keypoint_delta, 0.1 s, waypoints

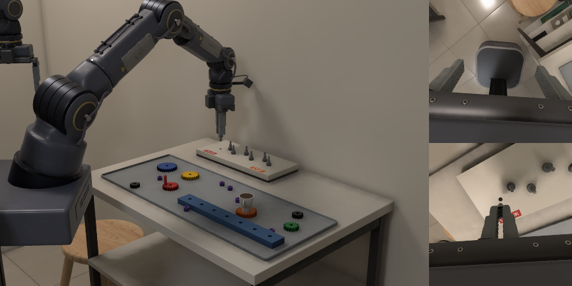R 15 531 1678, 0 100 0, 37 0 -93, 7. L -572 373 1602, 0 100 0, 100 0 3, 110. Base. Camera 615, 0 32 95, 100 1 0

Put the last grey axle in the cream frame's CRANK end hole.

R499520500503499494498499506 L499500500501501500501501500 B501500500
